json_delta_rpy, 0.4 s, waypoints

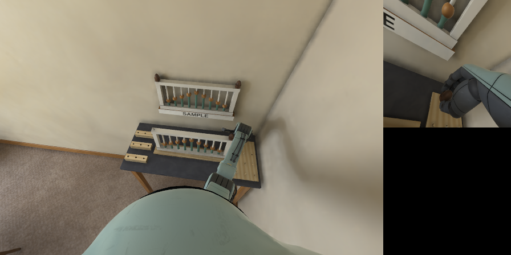R 639 -398 930, 0 0 -100, 82 -57 0, 22, tips 19 35 148, 32 75 150, 7 76 149, -14 52 68. Base. Head -9 53. Camera 104 -12 1803, 60 -10 -79, -16 -99 0

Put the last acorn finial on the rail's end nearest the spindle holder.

{"arm": {"position": {"x": 15.8, "y": 83.3, "z": 51.0}, "rotation": {"roll": 0.2, "pitch": 0.3, "yaw": 24.9}, "grip": 0.06, "thumb": {"thumb_x": 1.4, "thumb_y": 13.8, "thumb_z": -3.8}, "index": {"index_x": -1.7, "index_y": -8.7, "index_z": -2.4}, "middle": {"middle_x": 0.0, "middle_y": -4.5, "middle_z": -1.5}, "ring": {"ring_x": 0.0, "ring_y": 0.1, "ring_z": 0.0}}, "base": {"forward": -0.1, "left": 0.0, "turn_left": 0.0}, "head": {"pan": 0.1, "tilt": 0.0}}
